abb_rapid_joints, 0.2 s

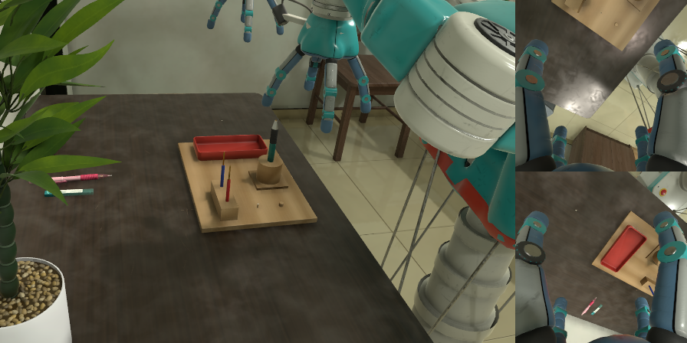R joints 104 68 -78 90 109 -97 -45, 500 -294 252, 0 0 -100, 0 100 0, 126, tips 0 -73 123, 72 0 123, 0 72 123, -72 0 123. L joints 101 40 -60 100 -75 104 -6, 412 76 249, 0 0 -100, 0 -100 0, 126, tips 0 73 123, 73 0 123, 0 -73 123, -73 0 123. Torso joints 327. Base. Camera 570 714 516, -11 -85 -52, -99 7 10
T_ROB_R: MoveAbsJ [103.8,68.4,-78.1,89.8,109.0,-97.4,-45.4], vmax, fine, tool0;
T_ROB_R: g_MoveTo 126.1;
T_ROB_R: Set_thumb [0.0,-72.6,123.2];
T_ROB_R: Set_index [72.4,0.0,123.3];
T_ROB_R: Set_middle [0.0,72.4,123.3];
T_ROB_R: Set_ring [-72.4,0.0,123.3];
T_ROB_L: MoveAbsJ [100.9,40.4,-60.2,99.9,-74.8,103.5,-6.0], vmax, fine, tool0;
T_ROB_L: g_MoveTo 126.1;
T_ROB_L: Set_thumb [0.0,72.7,123.1];
T_ROB_L: Set_index [72.8,0.0,123.1];
T_ROB_L: Set_middle [0.0,-72.8,123.1];
T_ROB_L: Set_ring [-72.8,0.0,123.1];
Set_torso [327.2];
Set_base [0.0,0.0,0.0];

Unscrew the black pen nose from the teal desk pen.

T_ROB_R: MoveAbsJ [103.9,69.4,-78.4,92.4,109.5,-96.7,-40.0], vmax, fine, tool0;
T_ROB_R: Set_thumb [0.0,-69.6,123.2];
T_ROB_R: Set_index [69.4,0.0,123.3];
T_ROB_R: Set_middle [0.0,69.4,123.3];
T_ROB_R: Set_ring [-69.4,0.0,123.3];
T_ROB_L: MoveAbsJ [102.7,40.3,-62.2,99.2,-73.8,102.0,-13.8], vmax, fine, tool0;
T_ROB_L: Set_thumb [0.0,69.7,123.1];
T_ROB_L: Set_index [68.8,0.0,123.1];
T_ROB_L: Set_middle [0.0,-68.8,123.1];
T_ROB_L: Set_ring [-68.8,0.0,123.1];
Set_torso [326.2];
Set_base [-0.6,0.0,0.0];
